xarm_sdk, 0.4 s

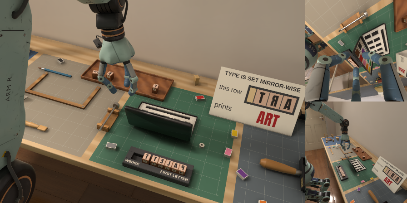R 395 1 172, -4 -22 -97, 66 -74 14, 43, tips 0 -27 147, 22 13 147, -31 18 147. Base. Camera -178 -365 694, 69 32 -64, 48 -88 7
arm.set_servo_cartesian([395.1, 1.3, 171.8, 171.8, 10.1, 40.6])
arm.set_gripper_position(257)
arm.move_thumb(0.0, -26.8, 146.6)
arm.move_index(22.3, 13.1, 146.9)
arm.move_middle(-30.9, 18.1, 147.0)
base.move(0.0, 0.0, 0.0)

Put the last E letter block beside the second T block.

arm.set_servo_cartesian([455.2, 91.0, 150.2, 173.4, 7.9, 19.5])
arm.set_gripper_position(256)
arm.move_thumb(0.0, -27.1, 147.1)
arm.move_index(22.0, 13.2, 147.3)
arm.move_middle(-30.7, 18.1, 146.9)
